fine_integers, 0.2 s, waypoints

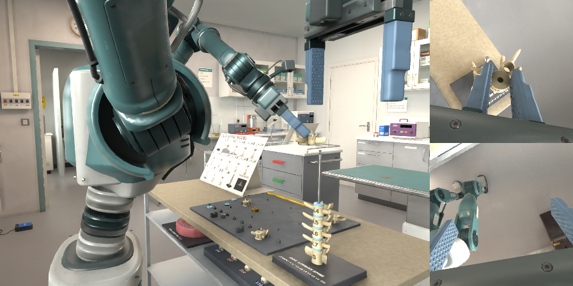R 257 -384 1256, 0 0 -100, 0 -100 0, 110. L 405 -85 1191, 60 -39 -70, -54 -84 0, 22. Base. Camera -1 -672 1233, 31 95 -10, 95 -31 -1
25750,-38372,125555,31408,1,0,11000,40509,-8500,119103,26033,-7665,10828,2172,0,0,0

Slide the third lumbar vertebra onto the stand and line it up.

25755,-38394,125549,31414,2,3,11000,41286,-8589,119004,26022,-7680,10805,1904,4,-6,-2
